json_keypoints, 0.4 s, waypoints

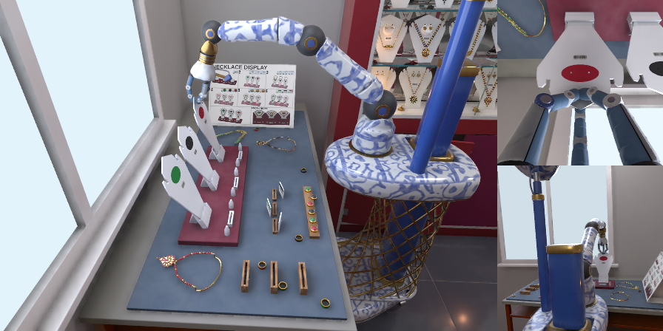R 720 -39 1142, 29 0 -96, 48 87 15, 3, tips 0 -8 146, 6 1 145, -13 7 149. Base. Camera 456 1104 1602, 5 -83 -55, -100 -6 -1
{"arm": {"points": [684.4, -39.1, 1256.3, 714.1, -48.9, 1139.9, 725.1, -28.8, 1143.3], "thumb": [0.0, -7.8, 145.6], "index": [6.3, 1.2, 145.2], "middle": [-12.6, 7.3, 149.3]}, "base": [0.0, 0.0, 0.000]}

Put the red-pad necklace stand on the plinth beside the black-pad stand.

{"arm": {"points": [693.2, -39.3, 1247.5, 729.0, -47.5, 1132.9, 738.4, -30.2, 1136.3], "thumb": [0.0, 1.9, 140.6], "index": [-7.5, -4.7, 136.3], "middle": [8.5, -4.3, 135.8]}, "base": [0.1, 0.0, 0.000]}
